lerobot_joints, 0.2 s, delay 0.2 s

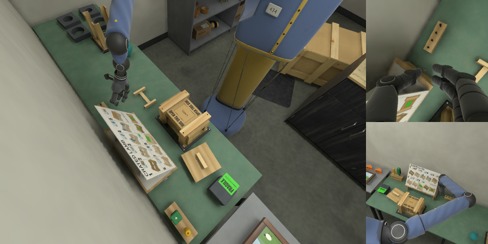R joints 103 64 -123 95 -57 -13 -67, 807 -617 215, 30 -15 -94, -95 -13 -29, 22, tips 0 -23 177, 15 21 178, -15 22 178. Torso joints 868. Base. Camera 1121 -85 1059, -40 -15 -90, -47 88 6
{"j1.pos": 103.4, "j2.pos": 64.5, "j3.pos": -123.4, "j4.pos": 95.1, "j5.pos": -57.2, "j6.pos": -13.0, "j7.pos": -67.3, "grip.pos": 14, "thumb_x.pos": 0.0, "thumb_y.pos": -23.2, "thumb_z.pos": 177.0, "index_x.pos": 15.2, "index_y.pos": 21.0, "index_z.pos": 177.8, "middle_x.pos": -15.2, "middle_y.pos": 21.7, "middle_z.pos": 177.9, "t1.pos": 867.8, "forward.pos": 0.0, "left.pos": 0.0, "turn_left.pos": 0.0}

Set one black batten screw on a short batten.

{"j1.pos": 96.8, "j2.pos": 54.9, "j3.pos": -121.2, "j4.pos": 68.6, "j5.pos": -64.4, "j6.pos": 9.4, "j7.pos": -63.6, "grip.pos": 14, "thumb_x.pos": 0.0, "thumb_y.pos": -22.5, "thumb_z.pos": 176.3, "index_x.pos": 15.2, "index_y.pos": 21.2, "index_z.pos": 177.9, "middle_x.pos": -15.2, "middle_y.pos": 22.0, "middle_z.pos": 177.7, "t1.pos": 867.7, "forward.pos": 0.0, "left.pos": 0.1, "turn_left.pos": 0.0}
